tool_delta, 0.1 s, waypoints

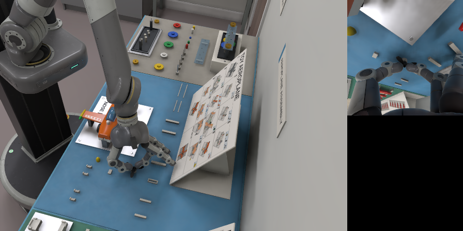R -65 867 543, 11 95 -29, 94 -1 34, 6, tips 0 -17 159, 30 120 161, 0 12 160, -30 118 163. Base. Camera 887, 5 75 66, 100 -7 0

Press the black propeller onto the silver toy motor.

R496500486500500500494t500513492i500492506m500481488r500492506 B500500500
